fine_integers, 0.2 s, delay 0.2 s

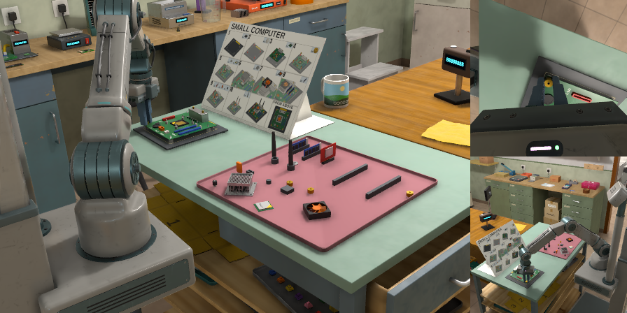R 383 519 38, 0 0 -100, 87 49 0, 14. Base. Camera -265 -983 626, 49 77 -41, 83 -56 -6
38263,51904,3751,-15903,-27055,17,1355,0,0,0

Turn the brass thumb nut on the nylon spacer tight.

38261,51927,3733,-26742,-16512,21,24,7,2,1
